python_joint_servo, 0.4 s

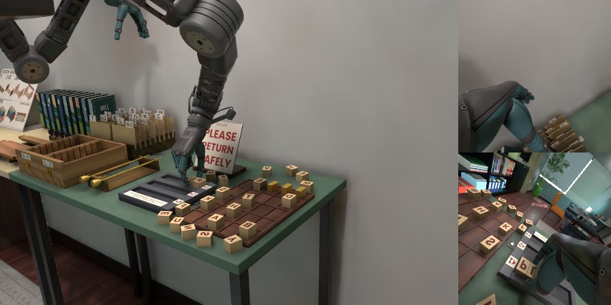R joints 40 46 -85 88 -100 85 43, 301 -266 839, 1 -1 -100, -100 1 -1, 20, tips 15 23 124, 15 71 125, 7 45 63, -10 42 56. L joints 25 13 -28 132 6 -114 33, 458 117 1211, 0 0 -100, -100 0 0, 96, tips 15 12 123, 21 -106 124, 4 -106 125, -13 -107 122. Torso joints 548. Camera -414 -1000 1235, 73 61 -31, 63 -78 -6
right.servo_j([0.695, 0.802, -1.488, 1.534, -1.742, 1.476, 0.746])
right.gripper.move(0.020)
right.move_thumb(0.015, 0.023, 0.124)
right.move_index(0.015, 0.071, 0.125)
right.move_middle(0.007, 0.045, 0.063)
right.move_ring(-0.010, 0.042, 0.056)
left.servo_j([0.433, 0.233, -0.488, 2.295, 0.111, -1.995, 0.574])
left.gripper.move(0.096)
left.move_thumb(0.015, 0.012, 0.123)
left.move_index(0.021, -0.106, 0.124)
left.move_middle(0.004, -0.106, 0.125)
left.move_ring(-0.013, -0.107, 0.122)
torso.move(0.548)

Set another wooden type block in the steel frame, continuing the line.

right.servo_j([0.702, 0.816, -1.483, 1.558, -1.737, 1.488, 0.755])
right.gripper.move(0.022)
right.move_thumb(0.015, 0.020, 0.124)
right.move_index(0.015, 0.074, 0.125)
right.move_middle(0.007, 0.043, 0.073)
right.move_ring(-0.010, 0.041, 0.064)
